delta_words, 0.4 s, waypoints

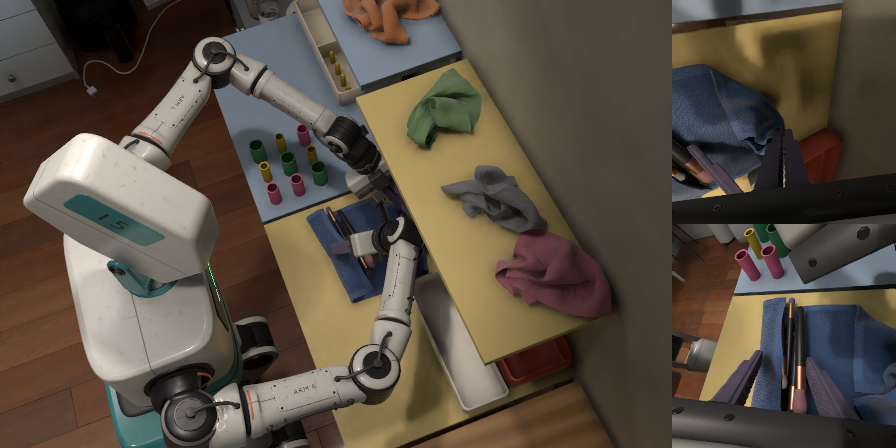R -93 1481 727, -48 81 33, 86 36 36, 67. L 48 1438 788, 54 80 -27, 83 -44 34, 4. Base. Camera 1515, -8 88 47, 100 9 0

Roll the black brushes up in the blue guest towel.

R right 1 up 10 near 2 tipaway 1 tipright 2 open 1 L right 0 tipaway 0 open 2 B500500500
